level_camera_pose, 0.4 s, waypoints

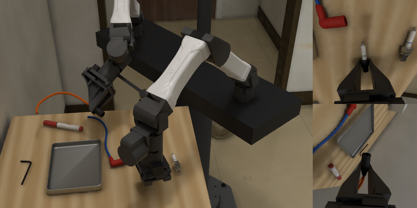R -201 776 1065, -64 49 -60, -16 -84 -52, 18. L -46 878 891, -2 100 -1, 94 2 35, 23. Camera 901, -1 58 81, 100 2 0
R450694516436549440484416448018 L489720473498600499594502535023

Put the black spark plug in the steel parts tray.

R450694516436549440484416448009 L478702491494599512574496567013
